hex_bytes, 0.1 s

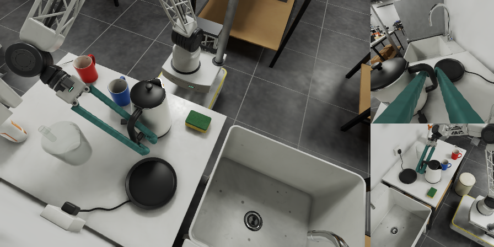R -102 680 298, 74 57 -34, -57 28 -78, 18. Camera 768, 4 87 49, 100 -5 0

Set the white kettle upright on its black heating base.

7FB8057FF8057FF80BF4D
